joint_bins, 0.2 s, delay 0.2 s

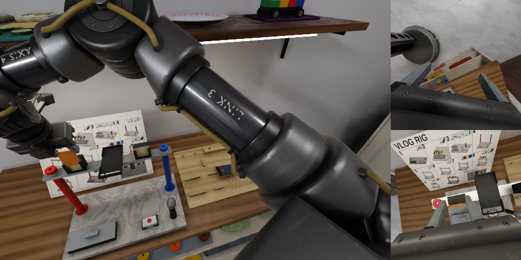R joints 122 -14 -120 74 -71 13 17, 618 14 328, 44 -16 -88, -36 -93 -1, 43. L joints 144 64 -130 136 -82 22 92, 353 411 296, 0 0 -100, 89 46 0, 110. Torso joints 731. Base. Head -38 38. Camera 116 -53 679, 62 -49 -62, -62 -78 0

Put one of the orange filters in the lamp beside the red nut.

126 128 128 128 129 126 129 83 128 128 128 128 128 128 128 255 128 128 128 128 128 128
